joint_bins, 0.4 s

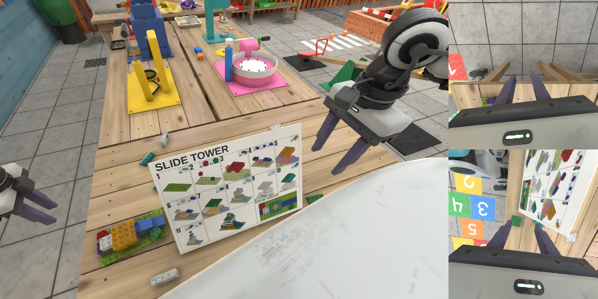R joints 90 103 -78 139 -81 97 -45, 251 -386 259, 0 1 -100, 99 -16 0, 64. L joints 55 35 -49 66 57 -94 -72, 560 320 78, 0 0 -100, 100 -3 0, 41. Torso joints 385. Base. Head -29 50. Camera 137 -37 610, 56 -31 -77, -48 -88 0

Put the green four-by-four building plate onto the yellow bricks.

108 162 67 114 77 68 90 127 126 127 130 127 126 129 127 81 131 128 128 128 128 128
